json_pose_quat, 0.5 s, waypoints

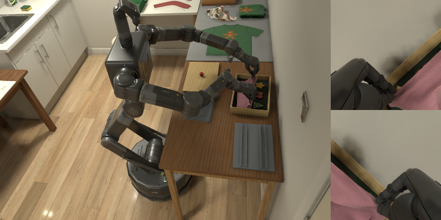R 642 13 101, 28 2 -96, 96 5 28, 0, tips 16 38 125, 26 48 125, 7 50 125, -10 43 56, -22 42 51. L 673 219 101, 26 -10 -96, -90 35 -28, 0, tips 16 -41 124, 24 -49 125, 6 -42 122, -10 -43 56, -22 -42 51. Base. Camera 454 -1147 1232, -19 67 -72, 98 13 -14
{"right": {"position": [0.642, 0.013, 0.101], "rotation": [0.097, 0.681, 0.719, 0.103], "gripper": 0.000, "thumb": [0.016, 0.038, 0.125], "index": [0.026, 0.048, 0.125], "middle": [0.007, 0.050, 0.125], "ring": [-0.010, 0.043, 0.056], "little": [-0.022, 0.042, 0.051]}, "left": {"position": [0.673, 0.219, 0.101], "rotation": [0.079, -0.560, 0.816, -0.115], "gripper": 0.000, "thumb": [0.016, -0.041, 0.124], "index": [0.024, -0.049, 0.125], "middle": [0.006, -0.042, 0.122], "ring": [-0.010, -0.043, 0.056], "little": [-0.022, -0.042, 0.051]}, "base": [0.000, 0.000, 0.000]}

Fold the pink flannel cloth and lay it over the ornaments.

{"right": {"position": [0.684, 0.006, 0.050], "rotation": [0.124, 0.676, 0.713, 0.135], "thumb": [0.017, 0.064, 0.115], "index": [0.020, 0.037, 0.120], "middle": [0.005, 0.040, 0.120], "ring": [-0.011, 0.042, 0.056], "little": [-0.021, 0.041, 0.052]}, "left": {"position": [0.717, 0.214, 0.050], "rotation": [0.104, -0.558, 0.809, -0.150], "gripper": 0.001, "thumb": [0.017, -0.063, 0.115], "index": [0.020, -0.037, 0.120], "middle": [0.005, -0.037, 0.119], "little": [-0.021, -0.041, 0.052]}}
